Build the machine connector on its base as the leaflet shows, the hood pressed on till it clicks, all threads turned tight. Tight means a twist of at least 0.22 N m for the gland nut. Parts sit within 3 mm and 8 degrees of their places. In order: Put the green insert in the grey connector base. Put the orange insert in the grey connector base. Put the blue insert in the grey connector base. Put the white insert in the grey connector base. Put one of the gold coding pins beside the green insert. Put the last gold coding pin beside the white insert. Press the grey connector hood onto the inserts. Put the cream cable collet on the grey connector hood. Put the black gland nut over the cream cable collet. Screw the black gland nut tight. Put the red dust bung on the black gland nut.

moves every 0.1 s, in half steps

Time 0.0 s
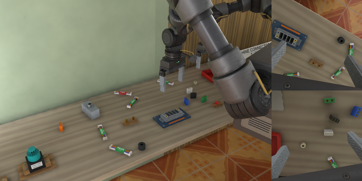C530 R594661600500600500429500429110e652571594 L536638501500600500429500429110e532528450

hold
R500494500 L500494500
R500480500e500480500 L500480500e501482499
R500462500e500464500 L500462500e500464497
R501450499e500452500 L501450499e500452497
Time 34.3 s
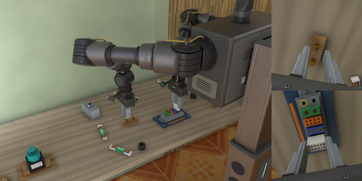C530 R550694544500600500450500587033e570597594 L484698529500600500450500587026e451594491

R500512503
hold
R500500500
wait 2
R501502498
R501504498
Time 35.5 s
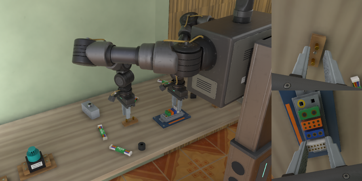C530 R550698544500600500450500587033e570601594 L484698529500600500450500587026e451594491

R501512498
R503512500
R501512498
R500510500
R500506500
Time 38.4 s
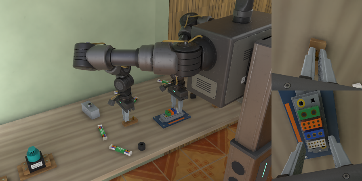C530 R550698544500600500450500587044e570601594 L483702529500600500450500587008e451598490

R517466533 L539442502
R527480554e535472547 L563456503498500499500e514474541
R539494583 L594474506e527484574
R551498605 L617488509
R559500621 L633496511
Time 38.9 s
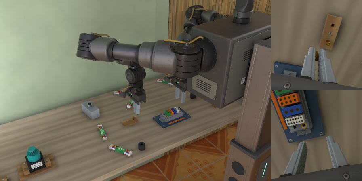C530 R557693559500600500450500587038e581595607 L500693530500600500450500587008e456592503

R561500628 L640498512
R563500629 L631500507
R564500627e619480571 L615500505
R563500629 L588500504
R559500626 L563500503
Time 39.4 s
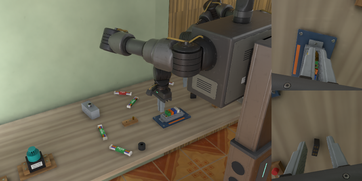C530 R572693591500600500450500587038e609591626 L530693532500600500450500587008e475597530

R561500628 L536504502
R560500629 L516508502
R557502622 L504516501
R555506613 L498522499
R545518593 L498518499
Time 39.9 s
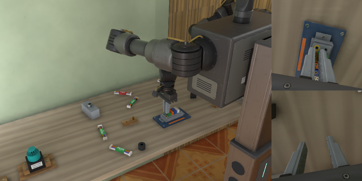C530 R587693621500600500450500587038e635589633 L535695532500600500450500587008e480601533

R534532571e542530504 L498510499
R521540544
R513538523
R504524508
R499512502
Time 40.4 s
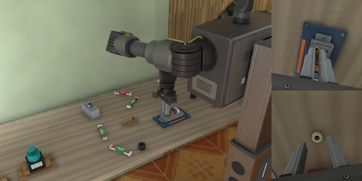C530 R592701632500600500450500587038e641595634 L535697532500600500450500587008e480602533

hold
hold
hold
hold
L500504500
L499508502
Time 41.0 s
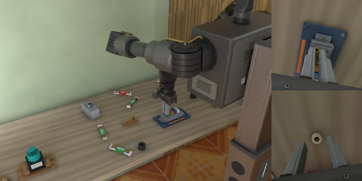C530 R592702632500600500450500587038e641595634 L535697532500600500450500587008e480602533

L499510502
L500510500
L501512498
L500512500
L500512500
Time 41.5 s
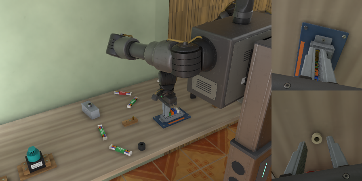C530 R592702632500600500450500587038e641595634 L535700532500600500450500587008e480605533

L500510500
hold
L500502500500500500511
hold
hold
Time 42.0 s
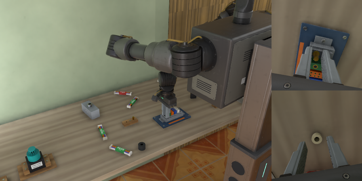C530 R592702632500600500450500587038e641595634 L535701533500600500450500587019e480606532

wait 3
L500490500e503488502
L500482500e504478505
L497478500
L491482498500500500507
L474488501
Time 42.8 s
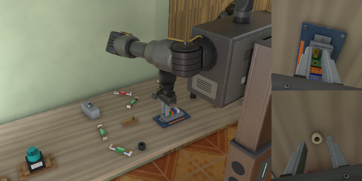C530 R592702632500600500450500587038e641595634 L534698532500600500450500587019e479602533

L450494502
L421498505
L396500504
L379502503
L374500504e430474398
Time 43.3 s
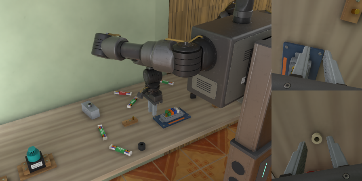C530 R592702632500600500450500587038e641595634 L514697533500600500450500587026e464599516

L385498505
L408498505
L438500502
L460500502
L482504501
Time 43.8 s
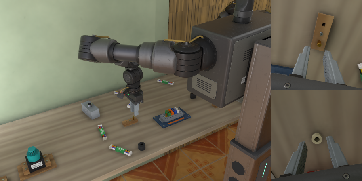C530 R592702632500600500450500587038e641595634 L494697534500600500450500587026e455595500

L493508500
hold
hold
hold
L503506502
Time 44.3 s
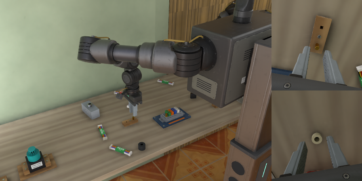C530 R592702632500600500450500587038e641595634 L493698534500600500450500587026e455595500

L505516504
L505528504
L502536501
L500532500
L500524500500500500474
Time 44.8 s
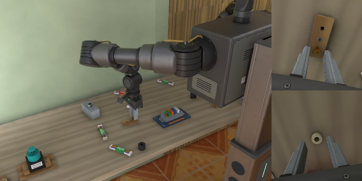C530 R592702632500600500450500587038e641595634 L493705535500600500450500587026e456600501

L500512500
hold
hold
L500500500
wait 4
L500490500
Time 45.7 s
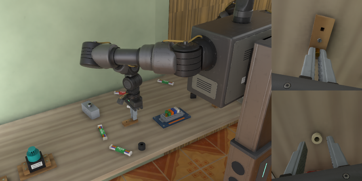C530 R592702632500600500450500587038e641595634 L493706535500600500450500587008e456602501

L502478501
L507458500
L518442503e501456511
L538438509e510450530
L562444515
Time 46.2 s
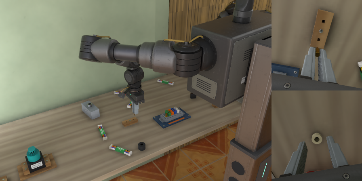C530 R592702632500600500450500587038e640595634 L497696536500600500450500587008e456594503

L590464521
L613482527
L631494530
L635498531
L637500532e607510610
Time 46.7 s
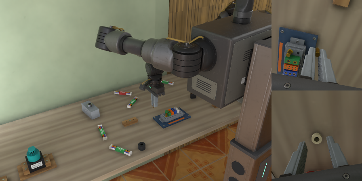C530 R592702632500600500450500587038e641595634 L524691542500600500450500587008e472594527

L634500530
L616500526
L596500523
L566506516
L543514510
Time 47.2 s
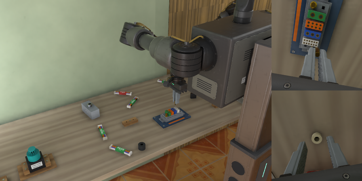C530 R592702632500600500450500587038e641595634 L549691548500600500450500587008e496596545

L520526503
L507532500
L500524500
L500512500
L498504499
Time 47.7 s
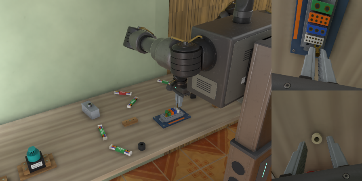C530 R592702632500600500450500587038e641595634 L553696549500600500450500587008e499601546

hold
hold
hold
L499500502
L499504502
L499508502
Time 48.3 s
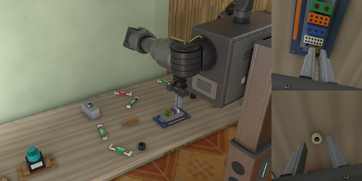C530 R592702632500600500450500587038e641595634 L553697549500600500450500587008e498602546

L498512499
L498512499
L500512500
L500512500
L500510500
